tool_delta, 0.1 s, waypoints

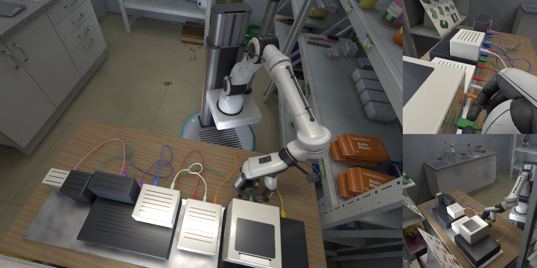R 213 706 208, -5 88 -47, -97 6 22, 2, tips 24 49 155, 26 81 157, 9 64 89, -14 61 79, -31 59 72. Base. Camera 810, 5 82 57, 100 -5 0

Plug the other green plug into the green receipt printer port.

R500500500500500500498t504527485i506475484m500500500r500500499l501499501 B500500500
